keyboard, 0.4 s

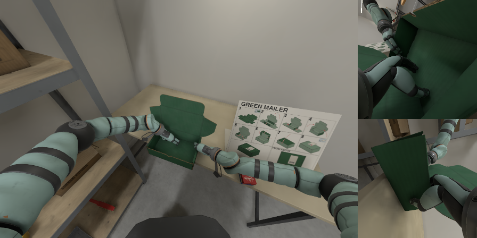R 109 574 357, -10 76 64, -85 -39 34, 4, tips 13 29 103, 16 45 104, 5 47 106. L -43 598 408, 13 95 28, -92 1 39, 57, tips 11 -7 104, 16 -77 104, 3 -75 105. Base. Head -3 39. Camera 613, 0 71 71, 100 0 0

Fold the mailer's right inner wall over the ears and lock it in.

R> a1 f10 w1 k5 l15 x4 thumb -3 -17 12 index 1 11 6 middle 0 6 4
